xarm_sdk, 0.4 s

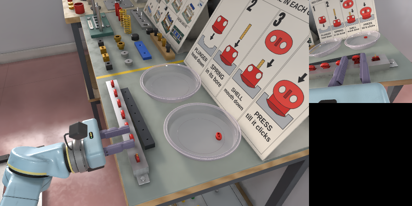R 542 -21 42, 100 0 1, 0 -100 -1, 31. Base. Camera 499 -358 445, 22 72 -66, 95 -31 -2
arm.set_servo_cartesian([542.3, -20.7, 42.4, -30.5, -89.2, -149.3])
arm.set_gripper_position(364)
base.move(0.0, 0.0, 0.0)

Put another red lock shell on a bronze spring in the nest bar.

arm.set_servo_cartesian([542.2, -23.0, 49.1, -29.9, -89.3, -149.8])
arm.set_gripper_position(329)
base.move(0.0, -0.2, 0.0)
